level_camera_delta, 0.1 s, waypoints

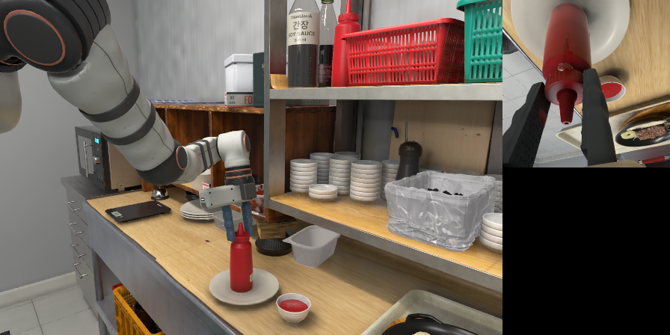R -12 319 796, 14 97 -20, 83 0 56, 38. Camera 464, 0 20 98, 100 0 0

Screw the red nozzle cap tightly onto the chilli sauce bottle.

R503500500501508500491
